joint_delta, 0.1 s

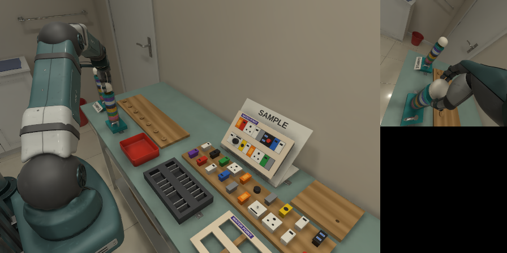R joints -60 50 66 27 5, 416 642 235, -4 3 -100, 56 83 0, 56, tips 14 11 124, 24 82 125, 6 82 126. Torso joints 691. Base. Camera 71 -412 718, 52 63 -58, 76 -65 -1

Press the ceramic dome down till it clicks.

R500496500505500501t500500500i500500500m500501500
